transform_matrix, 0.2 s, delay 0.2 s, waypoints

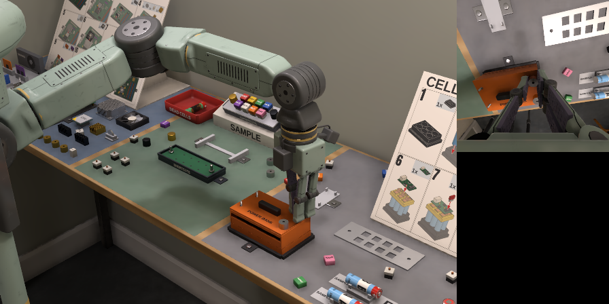R 450 -531 75, 0 0 -100, -51 -86 0, 15. Base. Camera -648 -953 856, 78 40 -49, 43 -90 -5
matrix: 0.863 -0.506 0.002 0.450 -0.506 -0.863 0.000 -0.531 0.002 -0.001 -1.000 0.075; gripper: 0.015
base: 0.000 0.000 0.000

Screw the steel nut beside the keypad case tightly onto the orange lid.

matrix: 0.076 -0.997 0.001 0.450 -0.997 -0.076 -0.002 -0.532 0.002 -0.001 -1.000 0.074; gripper: 0.008
base: -0.001 0.000 0.000
